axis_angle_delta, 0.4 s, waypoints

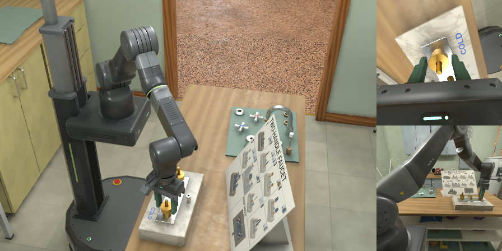R 419 -536 96, 0 0 -100, -94 33 0, 47. Base. Camera 710 -1483 1171, -18 77 -61, 98 22 0

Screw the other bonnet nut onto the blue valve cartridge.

position: 0.0 0.0 0.1; rotation: -0.02 -0.01 1.00 16.8; gripper: 1.1
base: 0.0 0.0 0.0
